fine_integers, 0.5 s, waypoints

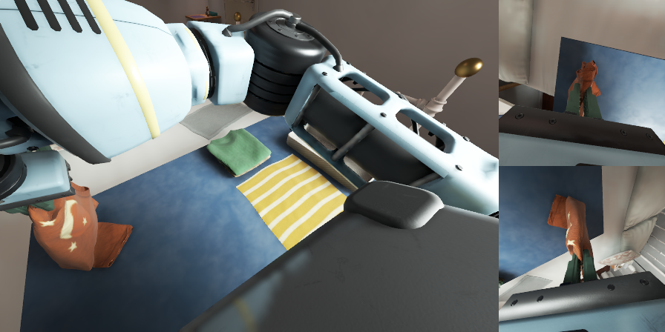R 478 171 1002, 43 31 -85, -7 95 31, 6. L 582 180 1001, 2 31 -95, 9 -95 -31, 8. Base. Head -31 49. Camera 204 -41 1232, 56 -34 -75, -52 -85 0
47770,17140,100156,76,26542,4483,643,58200,17994,100109,-28199,-1200,-500,847,0,0,0,-5492,8496

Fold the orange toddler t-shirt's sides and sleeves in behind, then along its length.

48163,13144,96198,76,26549,4496,407,58566,14131,96111,-28190,-1201,-496,630,-4,-25,-1,-5470,8490
